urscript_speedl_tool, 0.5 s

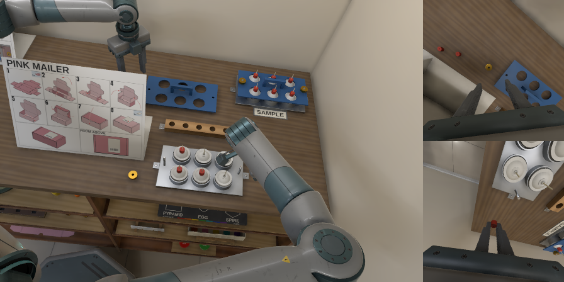R 277 825 427, 50 86 6, -11 -1 99, 16. L -184 817 793, 0 100 0, 75 0 66, 67. Base. Camera 950, 10 84 54, 99 -12 0

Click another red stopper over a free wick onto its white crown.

speedl(in_tool([0.159, 0.053, -0.100, -0.08, -0.01, -0.13]), a=5) # right
rq_move(255) # right
speedl(in_tool([0.001, -0.001, 0.000, 0.00, 0.00, 0.00]), a=5) # left
rq_move(122) # left
set_base([0.000, 0.000, 0.000])
